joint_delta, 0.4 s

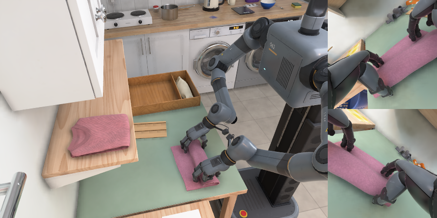R joints 31 32 -79 108 -6 -75 91, 458 18 842, 7 4 -100, 100 3 7, 74, tips 17 1 124, 28 92 125, 6 92 124, -13 40 67. L joints 58 70 -114 122 -9 -54 121, 449 179 842, 7 -4 -100, -100 -2 -7, 78, tips 17 1 124, 28 -94 125, 6 -94 125, -13 -40 67. Torso joints 737. Base. Camera 686 715 1699, -10 -76 -64, -98 17 -5

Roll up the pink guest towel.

R496502495503485497505491t500506500i500498500m500496500r500500501 L492501500504485494506489t500493500i500504500m500506500r500501500
